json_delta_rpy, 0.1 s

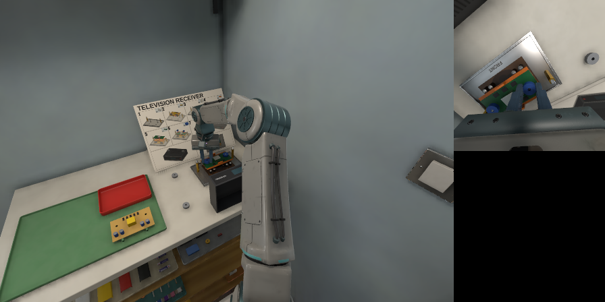R 639 -152 910, 1 0 -100, 45 90 0, 23. Base. Camera -1 108 1484, 69 -39 -61, -49 -87 0

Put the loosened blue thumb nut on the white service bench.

{"arm": {"position": {"x": -0.3, "y": -0.7, "z": 0.1}, "rotation": {"roll": 0.2, "pitch": 0.1, "yaw": 12.0}, "grip": 0.18}}
